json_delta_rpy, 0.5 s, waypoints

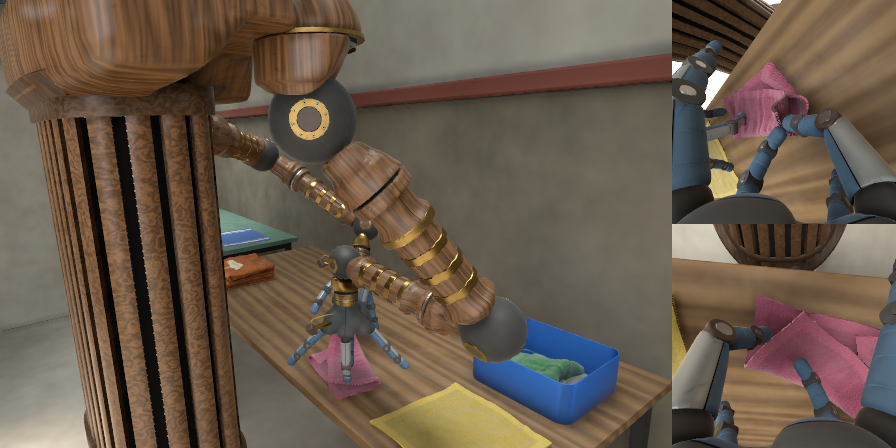R 351 15 43, 0 0 -100, 71 70 0, 50, tips 0 -35 179, 146 0 157, 0 34 179, -141 0 162. L 463 156 97, -49 -17 -85, -2 98 -18, 0, tips 0 11 175, 116 0 177, 0 -8 173, -129 0 171. Base. Camera -314 -770 649, 62 76 -22, 77 -64 -4

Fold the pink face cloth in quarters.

{"right": {"position": {"x": -0.1, "y": 0.6, "z": -1.5}, "grip": 0.16, "thumb": {"thumb_x": 0.0, "thumb_y": 10.6, "thumb_z": -3.2}, "index": {"index_x": -5.3, "index_y": 0.0, "index_z": 4.2}, "middle": {"middle_x": 0.0, "middle_y": -13.5, "middle_z": -4.9}, "ring": {"ring_x": -2.2, "ring_y": 0.0, "ring_z": -1.3}}, "left": {"rotation": {"roll": 0.1, "pitch": 0.0, "yaw": 0.0}, "thumb": {"thumb_x": 0.0, "thumb_y": -12.4, "thumb_z": -8.0}, "index": {"index_x": -0.3, "index_y": 0.0, "index_z": 0.1}, "middle": {"middle_x": 0.1, "middle_y": 15.5, "middle_z": -10.9}, "ring": {"ring_x": -0.7, "ring_y": 0.0, "ring_z": -0.8}}}
